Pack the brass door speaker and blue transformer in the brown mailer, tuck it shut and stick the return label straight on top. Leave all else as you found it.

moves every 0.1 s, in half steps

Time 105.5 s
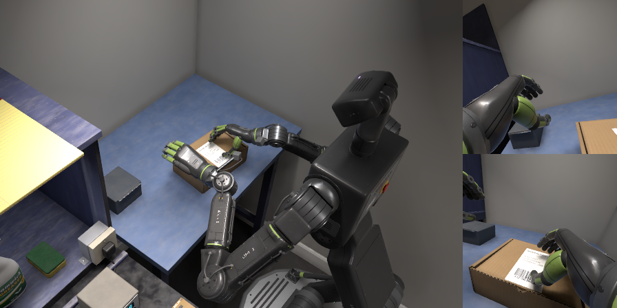C546 R510797545435575485434455560054t513513622i521581626m504581625r487582621l473584609e625810549 L476775512453561563566572479050t515486624i521421625m504421625r488420622l472418610e512788405

R498536501501500497500t502496501e512502499 L487494473
R496532501t500494501 L492498488501500497500
hold
R494524502t496491502
hold
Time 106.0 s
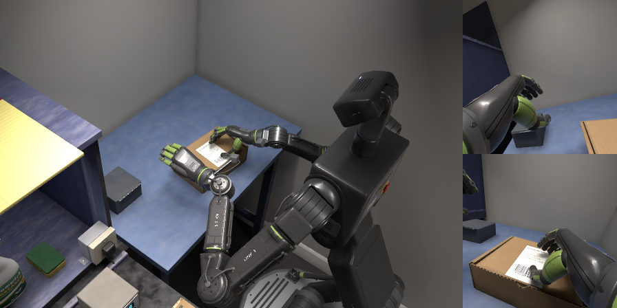C546 R510799545436575484433456560047t519519621i521581626m504581625r487582621l473584609e626809550 L475775509454562564567571479050t515486624i521421625m504421625r488420622l472418610e512785400

Rt494490502
Rt493488502
hold
Rt492487502
Rt491486502
Rt491485502
Rt490484502
Rt490483501 L498502504
R494514502t489482501
R494496502t489481500
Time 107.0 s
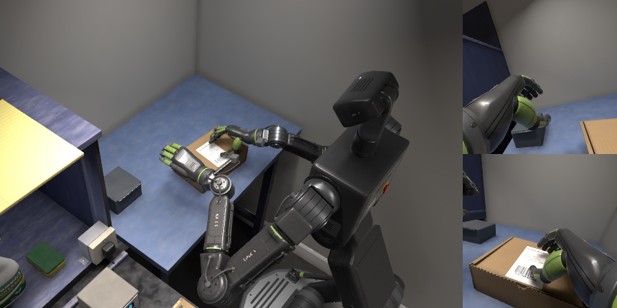C546 R510798545436575484433456560048t517519623i521581626m504581625r487582621l473584609e625809550 L475775509454562564567571479050t515486624i521421625m504421625r488420622l472418610e512785400

R491488504t489481500
R486494512t491483499
R478500524 L504496499
R466504535t495494499
R458508542t495501500
